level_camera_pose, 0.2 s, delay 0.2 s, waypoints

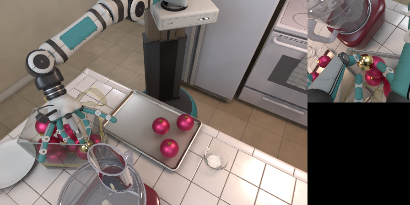R -232 562 297, 37 74 -56, -45 67 59, 59, tips 0 -6 146, 111 -36 129, 30 41 146, -33 45 147, -111 -36 129. Camera 1710, -1 79 62, 100 1 0
R442640324537574444455567559059t500500500i500500500m500500500r500500500l500500500

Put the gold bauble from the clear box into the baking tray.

R443646323543567440455574550058i500501500l500501500
